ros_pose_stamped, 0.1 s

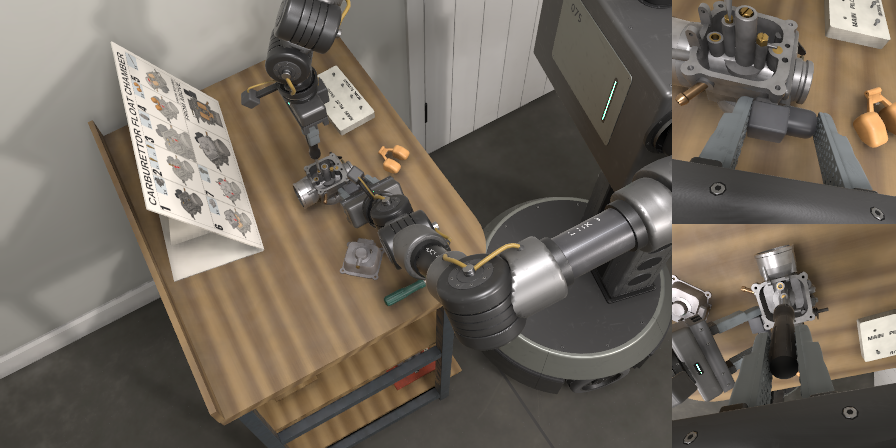R 586 -126 993, 0 0 -100, 20 -98 0, 19. L 525 -86 834, 17 -80 -57, -98 -21 1, 50. Base. Camera 623 654 1989, -3 -50 -86, -96 26 -12
right_pose: {position: {x: 0.5863, y: -0.1263, z: 0.9928}, orientation: {x: 0.995, y: 0.099, z: 0.001, w: 0.001}}
right_gripper: {position: 0.0193}
left_pose: {position: {x: 0.5251, y: -0.0857, z: 0.8336}, orientation: {x: 0.692, y: -0.555, z: 0.359, w: 0.292}}
left_gripper: {position: 0.0503}
base: {forward: 0.0000, left: 0.0000, turn_left: 0.000}

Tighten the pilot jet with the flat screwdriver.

right_pose: {position: {x: 0.5865, y: -0.1264, z: 0.9916}, orientation: {x: 0.988, y: -0.153, z: 0.001, w: -0.003}}
right_gripper: {position: 0.0000}
left_pose: {position: {x: 0.5255, y: -0.0858, z: 0.8325}, orientation: {x: 0.692, y: -0.555, z: 0.359, w: 0.289}}
left_gripper: {position: 0.0404}
